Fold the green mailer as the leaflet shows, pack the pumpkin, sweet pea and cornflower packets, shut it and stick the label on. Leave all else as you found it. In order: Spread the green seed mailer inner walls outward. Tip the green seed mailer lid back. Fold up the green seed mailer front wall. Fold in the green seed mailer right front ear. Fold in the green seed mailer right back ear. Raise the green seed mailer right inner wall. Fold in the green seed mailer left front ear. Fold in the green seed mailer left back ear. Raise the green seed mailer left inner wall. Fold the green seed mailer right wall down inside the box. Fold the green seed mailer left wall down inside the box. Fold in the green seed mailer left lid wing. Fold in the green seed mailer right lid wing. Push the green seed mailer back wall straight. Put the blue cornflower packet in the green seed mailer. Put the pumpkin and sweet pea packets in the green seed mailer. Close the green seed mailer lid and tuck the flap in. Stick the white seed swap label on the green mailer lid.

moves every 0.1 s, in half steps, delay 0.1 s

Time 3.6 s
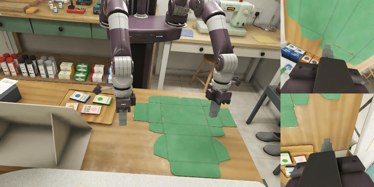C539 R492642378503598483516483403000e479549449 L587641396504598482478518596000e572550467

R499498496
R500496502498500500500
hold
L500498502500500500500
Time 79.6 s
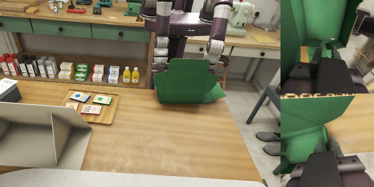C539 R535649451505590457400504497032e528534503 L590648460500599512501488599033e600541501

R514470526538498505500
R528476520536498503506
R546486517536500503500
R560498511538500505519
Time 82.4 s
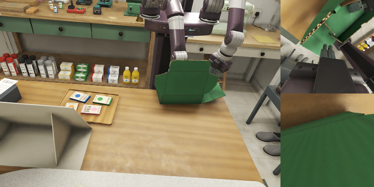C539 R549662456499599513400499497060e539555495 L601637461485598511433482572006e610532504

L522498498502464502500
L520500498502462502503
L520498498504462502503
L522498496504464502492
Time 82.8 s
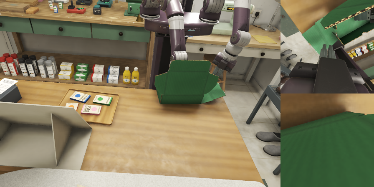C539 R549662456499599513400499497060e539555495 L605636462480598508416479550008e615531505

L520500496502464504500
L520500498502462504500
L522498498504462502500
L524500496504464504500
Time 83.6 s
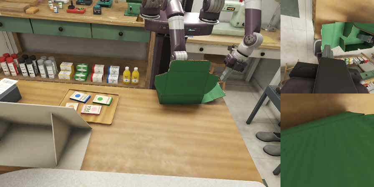C539 R549662456499599513400499497060e539555495 L618638462470595499405470499000e625530507

L556536495500498518500
L540526495500500512500
L520512496500500506500
hold
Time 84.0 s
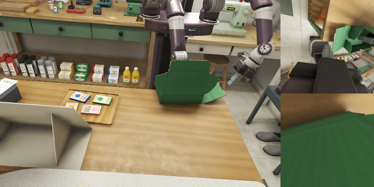C539 R549662456499599513400499497060e539554495 L629644461458591499409458497000e636539504

hold
hold
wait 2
L498502496
hold
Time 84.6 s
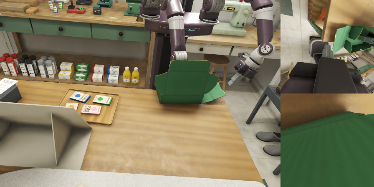C539 R549662456499599513400499497060e539555495 L629644461458591498409458497000e637540504

hold
hold
L488526502500496500500
R500522502 L476554506500492500500
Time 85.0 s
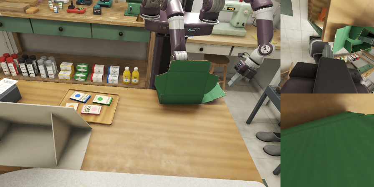C539 R549662456499599513400499497060e539555495 L629645461458591498409458497000e637540504

L468566509500490500500
R500520502 L466560509500492500500
L464528503500494500500
R500520502504500498500 L462492499
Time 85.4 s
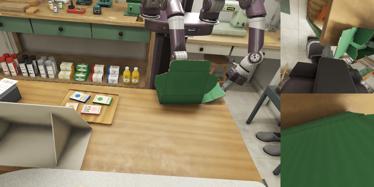C539 R549662456499599513400499497060e539554495 L622658463458591496410458491000e635547502

L466468497
R500520504504500500500 L468460497
R500520504504500500500 L464454495
R500520504504500498500 L456452495
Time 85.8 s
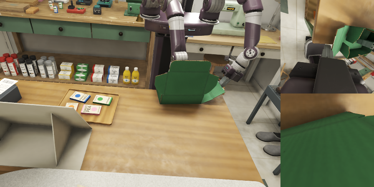C539 R549662456499599515400499497060e539555494 L615650463458591495410458490000e630542503

R500520504504500498500 L448454495
R500520504504500500500 L440456495500500500510
R500520504504500500500 L436462495500500502508
R500520504504500498500 L436472495500502502529
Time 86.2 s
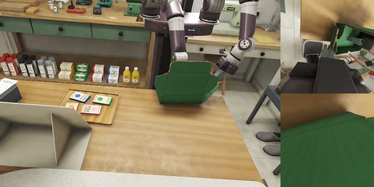C539 R549662456499599517400499497060e539556494 L604640461459591495410458490009e623534506

L438488495500502504500
R500520504502500500500 L442502493500500506540
L452522493500500512531
L462536493498500514500
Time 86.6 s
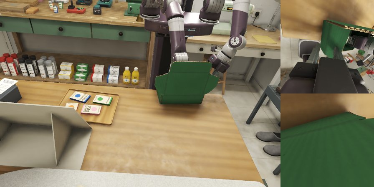C539 R549662456499598518400499497060e539557494 L591639460456590495411456490060e616532506

L468540495500500506500
L472540497500500492500
L478532498498500476500
L486524496499498468494
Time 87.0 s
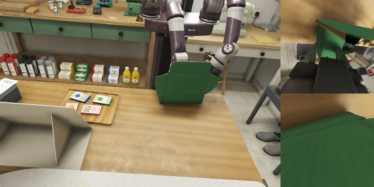C539 R549662456499598518400499497060e539557494 L584647459456590495411456491062e612539503

L494516494497498464500
L498512494493498462500
L500510494493496468500
L500508494492496476500
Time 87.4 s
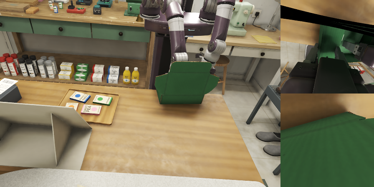C539 R549662456499598518400499497060e539557494 L583650458481598491403480490056e602537503

L502506494492498480500
L502508494490498482496
L504512488480498492500
L504516482470496503500
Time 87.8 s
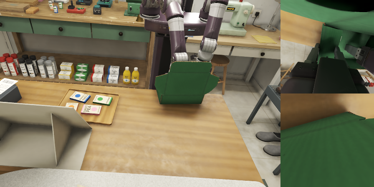C539 R549662456499598518400499497060e539557494 L583651457494598483401492489052e596536503

L504514478466496509500
L506510476464494509500
L506508476464494511497
L506510476466496509495
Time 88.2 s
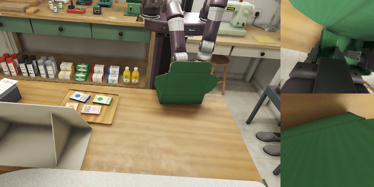C539 R549662456499598518400499497060e539557494 L584654453489590459402483489051e597538504

L504512478470500501500
L504512478474504492500
L504512480478502480500
L506510484480500474500
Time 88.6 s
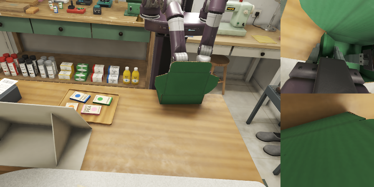C539 R549662456499598518400499497060e539557494 L585655449490580441402483494048e597543504

L506508492484496474500
L504506494488494478500
L502504494490494480500
L502504494492494482497
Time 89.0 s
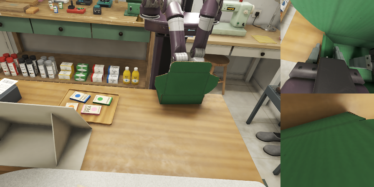C539 R549662456499598518400499497060e539557494 L586657447505573432400500492048e590547504

L502508496494496490500
L504510496498498496493
L506510498
L506510498500500500490
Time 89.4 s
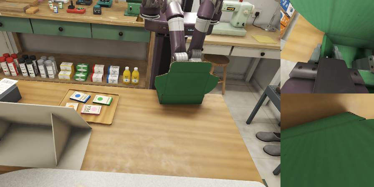C539 R549662456499598518400499497060e539557494 L587657447512571430401507490041e586549505

L508508500500500500490
L506508498498500500490
L506506498498500498490
L506506498498500498490
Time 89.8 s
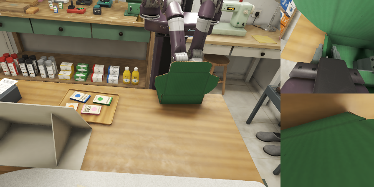C539 R549662456499598518400499497060e539557494 L588657447511571430401506490031e587549504

L508504498500498496490
L506502498500498494490
L506502498498498494490
L504504498498498494490
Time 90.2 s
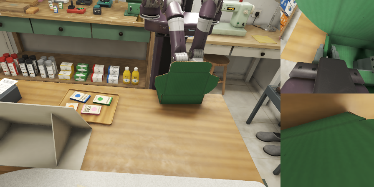C539 R549662456499598518400499497060e539557494 L588657447510571430401504490025e588549504

L504504498500498494490
L504504498500498492490
L502504498498498492490
L502504498498498494490
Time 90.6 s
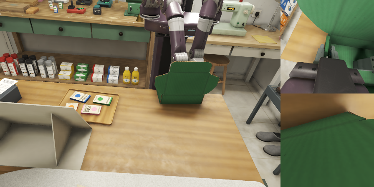C539 R549662456499598518400499497060e539557494 L589657447510571430401504491022e589549504

L502504498498498494490
L500504498498498492490
L500504498498498492490
L500504498498498492508
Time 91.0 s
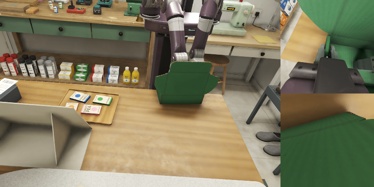C539 R549662456499598518400499497060e539557494 L589657447509571430401503490020e589549504

hold
L498502498
L498502498
L500502500498498496497
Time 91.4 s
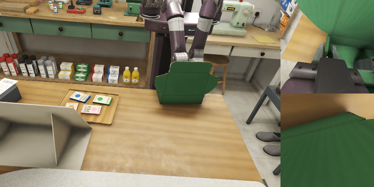C539 R549662456499598518400499497060e539557494 L589656447511571430401506490028e588548504

L502500500
L502500498500500500490
L500498498500500500500
L500498498
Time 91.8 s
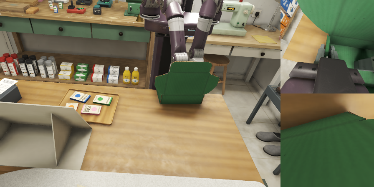C539 R549662456499598518400499497060e539557494 L589656447511571430401506490019e588548504

L500496498
L500496498498498498490
L498496498498498498490
L496498498500498496492
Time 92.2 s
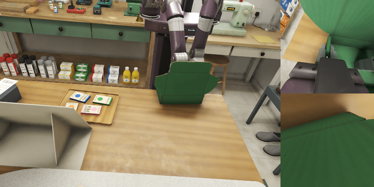C539 R549662456499598518400499497060e538557494 L590656447511571430401505490015e589548504

L494498498500498496493
L494500498500498496493
hold
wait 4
L496502498500498496508
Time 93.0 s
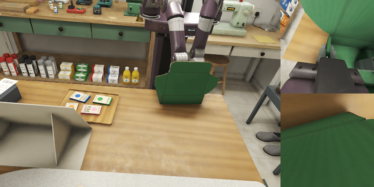C539 R549662456499598518400499497060e538557494 L590656447511571430401505490013e589548504

L496510498
L498520498
L498526498500500498508
L498528498
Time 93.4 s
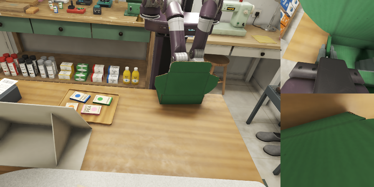C539 R549662456499598517400499497060e538557494 L590657447511571431401506490015e589549504

L498526498496500498508
L500528498
hold
L500528496494500496500
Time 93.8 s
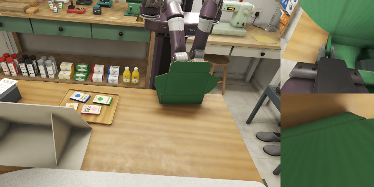C539 R549662456499599517400499497060e539557494 L590658447511572432401505490015e589549504

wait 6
L500528496
hold
hold
hold
hold
L502520496492498496510
L502514496492498496514
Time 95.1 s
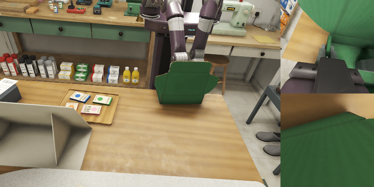C539 R549662456499599517400499497060e539557494 L590658447511573432401506490015e589549504

L504508496
L504506498492500500500
L502502500496502506500
L502500502502504512500
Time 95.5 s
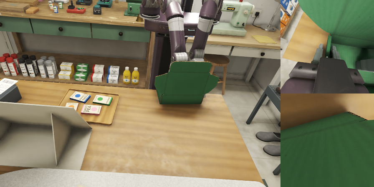C539 R549662456499598518400499497060e539557494 L590657447511572432401506490029e589549504

L502498502506504516500
L500494504508506518500
L496486506512504524500
L496482510520502528503
